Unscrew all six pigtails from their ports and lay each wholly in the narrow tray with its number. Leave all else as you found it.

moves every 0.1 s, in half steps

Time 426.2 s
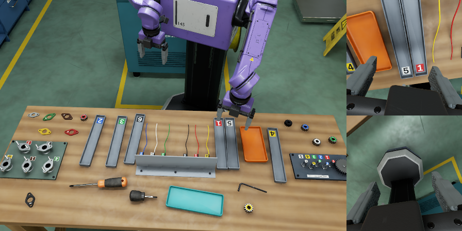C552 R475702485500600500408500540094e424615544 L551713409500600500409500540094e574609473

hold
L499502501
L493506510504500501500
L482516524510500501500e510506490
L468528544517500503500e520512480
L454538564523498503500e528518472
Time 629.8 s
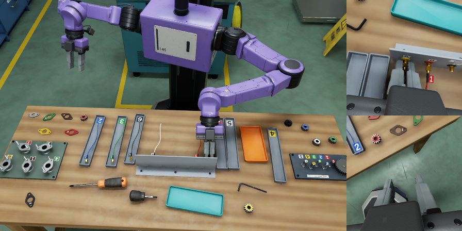C552 R395704472487593465406500534038e373687562 L529732380501577436400505505008e605689449

L490494501506498658500
L490492501508498654500
L494492503506496633500
L497492503505496598500
L500494503503496559500
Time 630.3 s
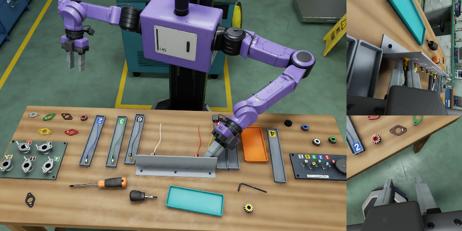C552 R395704471487593465406500534038e373687562 L526731380435544438442419503008e623695470

hold
L501498501501498501510
L504498501498500476507
L504500501498500442500
L506502500498500405500
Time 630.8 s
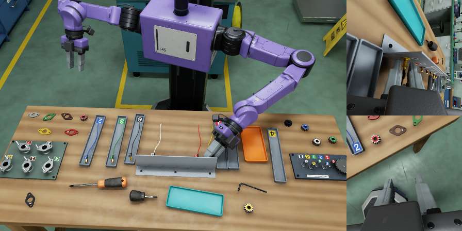C552 R395704472487593465406500534038e373687562 L527731381439550438435424503015e624695470

L507502499495500374500
L510500499492500352500
L513496499491500339500
L514492500491498333500
L514488497489498332500e318440382
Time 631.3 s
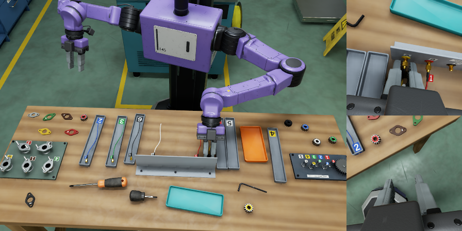C552 R395704471487593465406500534038e373687562 L529733381505577437401511504015e606688450

L513486499489500335500
L508486497491500353500
L504486499492500388500
L503490497495500428500e412484478
L503494500497500460500
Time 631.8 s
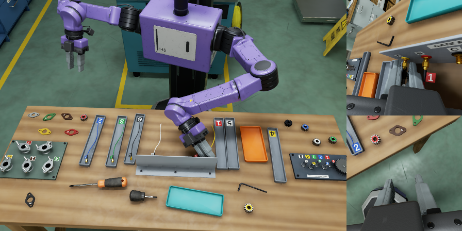C552 R395704471487593465406500534038e373687562 L530731380558547434438579503015e577679437

L503498500499500490485
L499500501500500520500
L496500501502500555500
L493502501505500595500e616528533
L492502500506498630500
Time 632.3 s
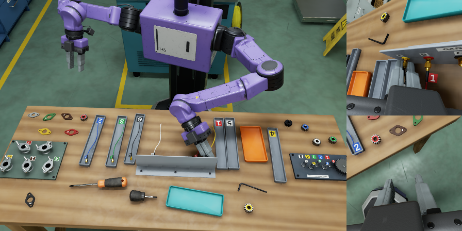C552 R395704471487593465406500534038e373687562 L530731380543562434420559504008e583681438

L490500501506498650500
L490498501506498658500
L490496501506498658500
L490494501506498658500
L490494501508496654500
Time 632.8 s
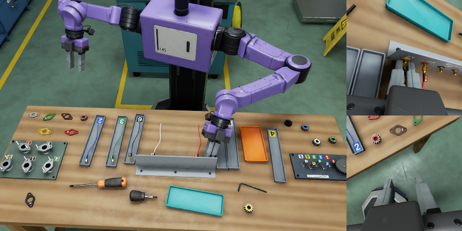C552 R395704472487593465406500534038e373687562 L527732380466570438409460505008e614691457

L493492501508496640500
L496492501505496606500
L499494501503496568500
hold
L501496501501498516500
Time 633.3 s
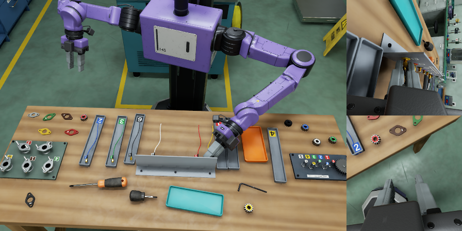C552 R395704471487593465406500534038e373687562 L526731380433542438446416502008e624695471

L501498501
hold
hold
hold
L503498500499500482510
L504500501497500458507
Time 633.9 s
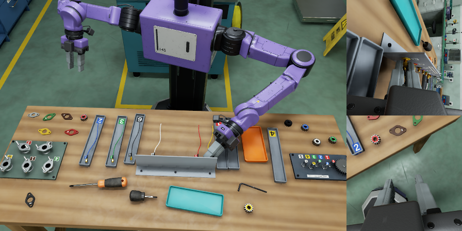C552 R395704471487593465406500534038e373687562 L526731380433542438446416502015e624695471

L506502503497502421500
L507502501495500388500e450478425
L510500499495500363500
L513498499494500347500
L513494499492500337500e355452368
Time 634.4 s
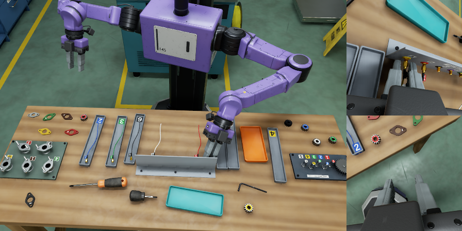C552 R395704471487593465406500534038e373687562 L527732381466571438408460504015e615691458

L513492499491500333500
L510488499489500335500
L507486499491500342500e314452417
L506486497491500373500e346466445
L504488499494500410500e392478469
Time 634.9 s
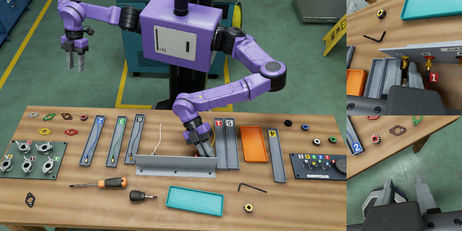C552 R395704471487593465406500534038e373687562 L530732381548558434425566504015e583682438

L503492500496500448500
L503496500497500475485
L500498500499500504500
L497500500502500533500
L494502500503500574500e588520522
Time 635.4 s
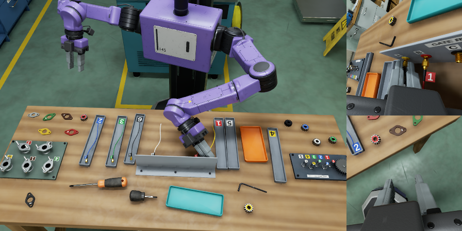C552 R395704471487593465406500534038e373687562 L530731381557548434437578503008e577681437

L492502500506500613500
L490502501505498643500
L490500501506498658500e679554598
L490498501506498661500
L490496501506498661500
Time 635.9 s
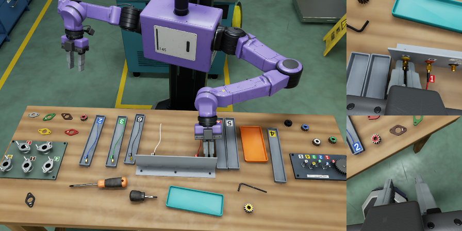C552 R395704472487593465406500534038e373687562 L528732381498577436400501505008e606689450

L490494501506498658500
L490492501508496654500
L494490503508496626500
L499492501505496589500
L500494503503496551500
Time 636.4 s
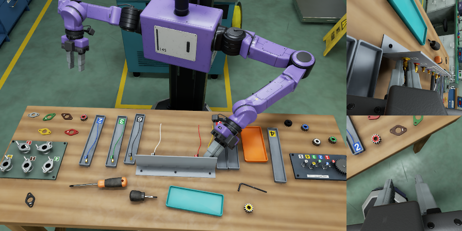C552 R395704471487593465406500534038e373687562 L526731381436546439440420503008e623695470

L501496501502498524510
L501498501500500497507
L504500501500500472500
L504502499498500434500
L506504500497500398500
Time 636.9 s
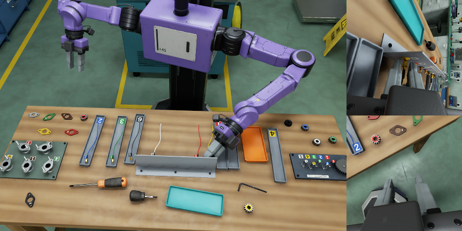C552 R395704471487593465406500534038e373687562 L527731381437548439438422503015e624695470

L508502500495500368500
L513500499492500349500
L514496497492498337500
L513492499489500332500
L513488499489500332500e314434386
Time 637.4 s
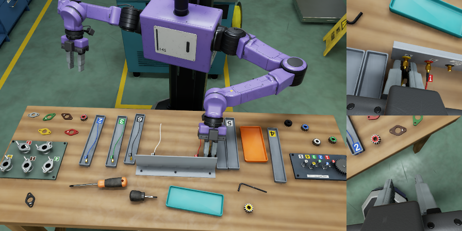C552 R395704471487593465406500534038e373687562 L529733381500578437400504504015e605687449

L513486499489500335500e306444409
L508484497491500359500e329458437
L504486499492500397500e371472462
L501490499495500436500
L503494500497500466500
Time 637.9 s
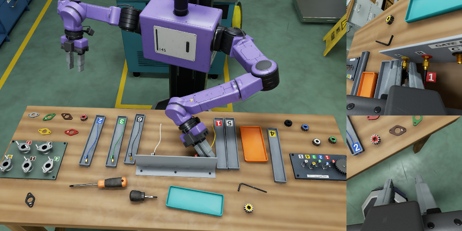C552 R395704471487593465406500534038e373687562 L530731381555551434435576503015e577679437

L500498500499500496485
L497500500500500523500
L494502500502500561500e574516517
L493502501505500603500
L493502501506500636500
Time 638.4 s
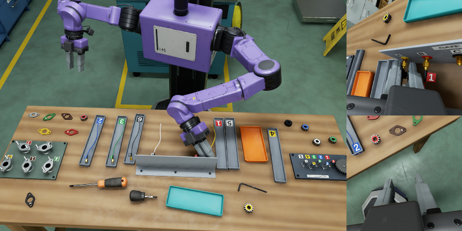C552 R395704471487593465406500534038e373687562 L530731381547559434424565503015e583680438

L492498500506500656500e686556591
L489496500506502664500
L489496500506500664500
L489494500505498660500
L490492501506498656500
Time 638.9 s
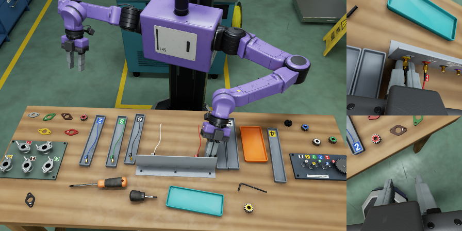C552 R395704472487593465406500534038e373687562 L528732381470572438406465504008e615691459

L494490500506496636500
R496502499 L497490500505496600500
L500492500503496562500
R497500500 L503494500502496533500
L503496500500498506510
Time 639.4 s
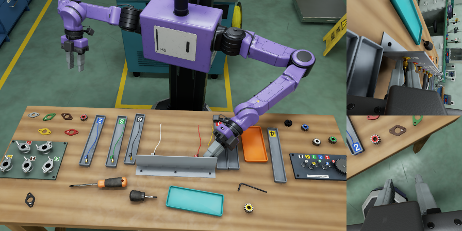C552 R395704472487593465406500534038e373687562 L526731381432541439447415502008e624695471

L504498499498500476507
L506500500497500441500
L506504500497500404500
L508504500494500376500
L511500500494500353500e408462386
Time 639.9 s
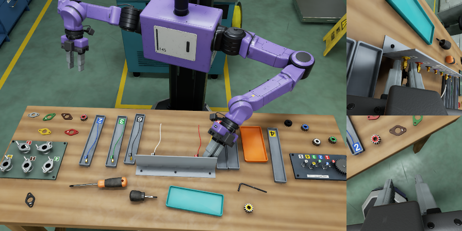C552 R395704472487593465406500534038e373687562 L527731381452562438419441503015e620693465

L514496497492498340500e371450369
L513494499491498333500e341446368
L511490497489500332500e317442381
L510488499491500336500e312448403
R500500500 L508486500491500350500e322454430
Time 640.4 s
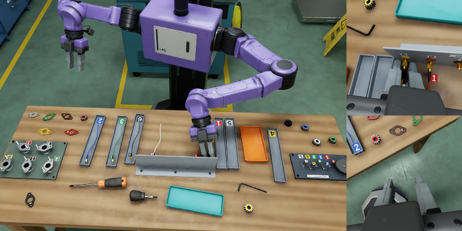C552 R395704471487593465406500534038e373687562 L530732381529571435409541504015e593684442

L506486500492500385500e363470457
L504490499495500425500e408482476
L501494499497500460500
L501498499
hold
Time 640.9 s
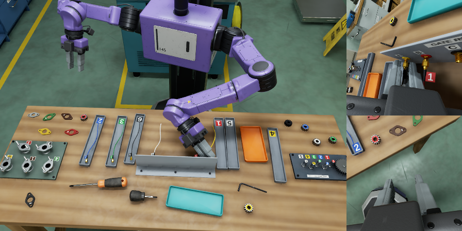C552 R395704471487593465406500534038e373687562 L530730381560545434442581502015e575680436

hold
hold
hold
L499500501500500520486
L497502500502500544500
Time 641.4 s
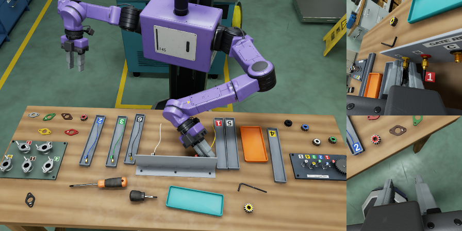C552 R395704471487593465406500534038e373687562 L530731381560545434441581502008e575680436

L496502501503500585500e602520528
L493502501505500620500
L490502501506498647500
L490500501508498660500e680558602
L490498501508498663500
